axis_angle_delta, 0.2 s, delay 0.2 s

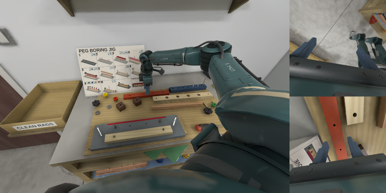R 537 -382 61, -1 0 -100, -89 45 0, 51. L 271 513 288, 0 0 -100, 0 -100 0, 110. Base. Head -36 42. Camera 97 -49 500, 60 -44 -67, -59 -81 0

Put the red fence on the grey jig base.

right position: 0.0 0.0 -3.5
left position: 0.0 0.0 0.0
base: 0.0 0.0 0.0
